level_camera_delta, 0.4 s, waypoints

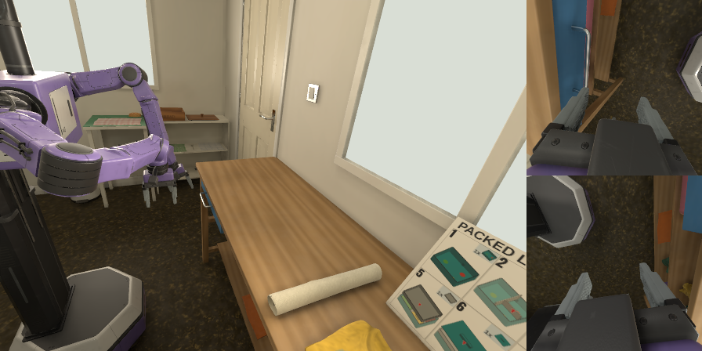R -338 495 755, 0 100 0, 92 0 39, 80. L -351 597 1034, 30 95 13, -87 32 -37, 80. Base. Camera 1357, 4 43 90, 100 -9 0

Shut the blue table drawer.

R500499500500500500500 L487481495496500507500 B500500500
